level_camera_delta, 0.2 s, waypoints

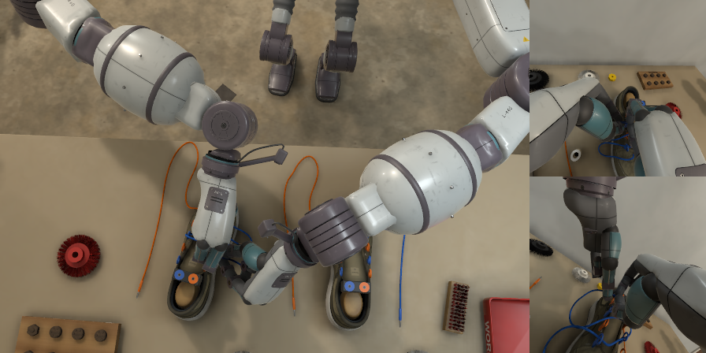R -115 889 97, -23 87 -44, -14 -48 -87, 0, tips 24 49 133, 28 65 136, 9 56 78. L -80 890 89, -63 68 38, 15 -38 91, 0, tips 21 -47 152, 25 -67 155, 9 -54 82. Base. Camera 1023, -1 96 27, 100 1 0

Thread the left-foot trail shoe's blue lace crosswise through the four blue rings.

R500500500t500499501m500500500 L500500500t501488496i502513495m500500497 B500500500
